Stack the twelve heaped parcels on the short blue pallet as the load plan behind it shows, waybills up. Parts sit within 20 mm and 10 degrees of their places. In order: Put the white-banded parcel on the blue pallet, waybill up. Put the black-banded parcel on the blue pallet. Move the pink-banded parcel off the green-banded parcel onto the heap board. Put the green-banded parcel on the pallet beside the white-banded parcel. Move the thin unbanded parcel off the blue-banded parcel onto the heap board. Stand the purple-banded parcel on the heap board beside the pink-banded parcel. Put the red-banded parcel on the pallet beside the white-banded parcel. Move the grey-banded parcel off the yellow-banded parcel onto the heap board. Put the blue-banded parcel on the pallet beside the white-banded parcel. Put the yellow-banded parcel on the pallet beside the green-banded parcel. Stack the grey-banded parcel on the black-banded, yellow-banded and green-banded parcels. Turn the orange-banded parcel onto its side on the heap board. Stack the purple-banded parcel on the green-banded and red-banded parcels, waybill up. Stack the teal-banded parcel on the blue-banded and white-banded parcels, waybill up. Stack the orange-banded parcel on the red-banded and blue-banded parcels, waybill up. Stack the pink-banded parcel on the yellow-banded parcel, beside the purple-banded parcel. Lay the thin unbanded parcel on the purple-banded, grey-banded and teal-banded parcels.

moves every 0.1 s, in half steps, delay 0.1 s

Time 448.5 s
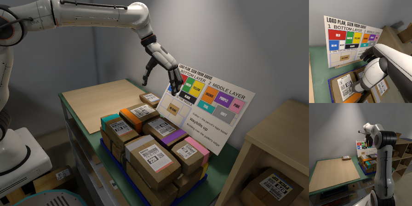C531 R507576431490599500599510489117t521497677i530636678m506636678r482636673l461636652e388518384

R478470598503470497500
R479470598503470497500
R481470599503472497500
R485470602503472497500
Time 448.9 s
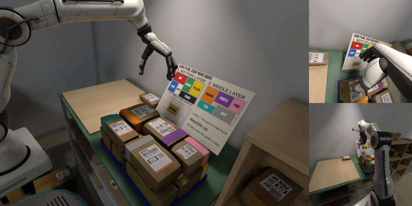C531 R502569453492600498599508512117t521497677i530636678m506636678r482636673l461636652e389520390

R486474603503472497500
R488484603503472497500
R493510596503472497500
R496540585505476497500
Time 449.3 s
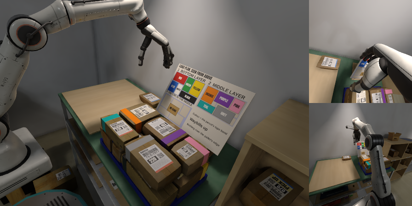C531 R499564475495600497594505533117t521497677i530636678m506636678r482636673l461636652e394526399

R498570566505482497500
R498588552505486497500
R499596542505488497500
R501600538503490499500
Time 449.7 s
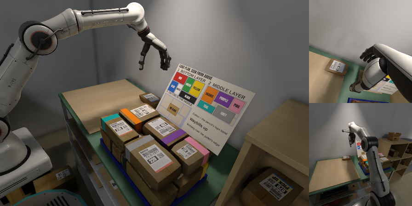C531 R498577491497600498588504547117t521497677i530636678m506636678r482637673l461636652e397530405

R501600538503490499500
R503600539503490497500
R503598539505490497500
R501600538504490499500
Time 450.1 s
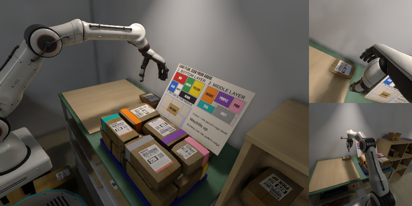C531 R499599501499600498584502555117t521497677i530636678m506636678r482637673l461636652e399533409

R503602539503490499500
R503598537503490499500
R503582530503492499500
R504562522503494499500
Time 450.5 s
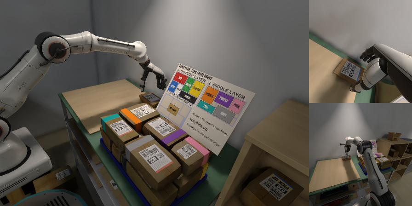C531 R499620510499600499579502562117t521497677i530636678m506636678r482637673l461636652e403541415

R501536511
R500512500
hold
hold
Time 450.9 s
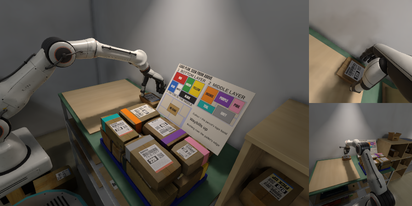C531 R499629514500600499577501564117t521497677i530636678m506636678r482637673l461636652e405544417

hold
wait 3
R501498498
R501498496
hold
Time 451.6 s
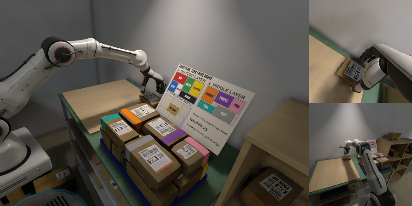C531 R500629513500600500577500564117t521497677i530636678m506636678r482637673l461636652e405544417

hold
hold
R499514504
R498532506
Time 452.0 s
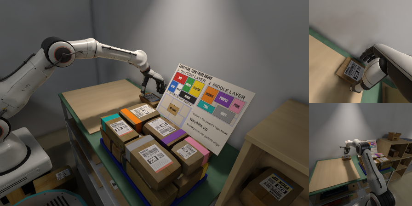C531 R500629513500600500577500564117t521497677i530636678m506636678r482637673l461636652e405544417

R497548503
R498548499
R498538499
R499524497
